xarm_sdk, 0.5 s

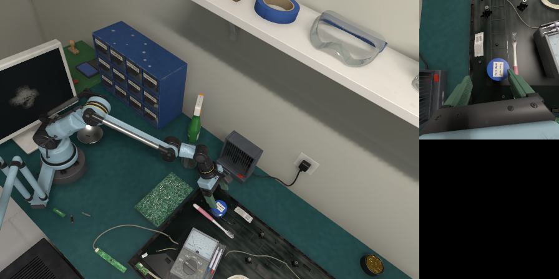R 581 -189 89, 40 -29 -87, -59 -81 0, 79. Camera 347 -627 1010, 19 60 -78, 98 -11 16
arm.set_servo_cartesian([580.6, -188.5, 89.0, 180.0, -29.9, -36.1])
arm.set_gripper_position(714)

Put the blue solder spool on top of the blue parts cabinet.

arm.set_servo_cartesian([581.8, -200.5, 89.6, 180.0, -29.9, -44.5])
